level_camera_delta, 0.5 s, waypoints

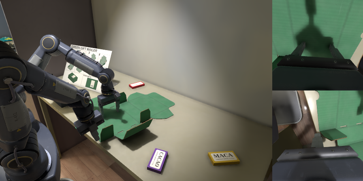R -189 558 622, 17 98 12, 80 -20 56, 0. L -159 585 854, 0 100 0, -81 0 -59, 86. Base. Camera 599, -1 46 89, 100 2 0

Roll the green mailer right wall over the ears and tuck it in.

R520472516494498508501 L499516500500499500501 B500500500
